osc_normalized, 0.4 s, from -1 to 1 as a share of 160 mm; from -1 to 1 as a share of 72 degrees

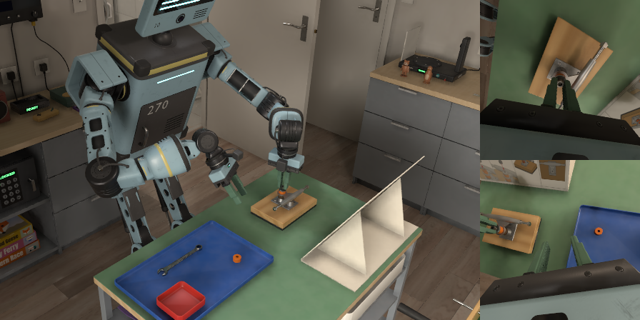R 553 -113 954, 52 23 -82, 41 -91 0, 42. L 562 105 899, -1 0 -100, 97 23 -1, 12. Base. Camera 1389 -1137 1862, -55 66 -51, 75 66 4

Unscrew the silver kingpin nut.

[0.000, 0.000, 0.000, 0.000, 0.000, 0.000, 0.24, 0.003, -0.004, 0.000, -0.002, -0.004, -0.016, 0.51, 0.000, 0.000, 0.000]
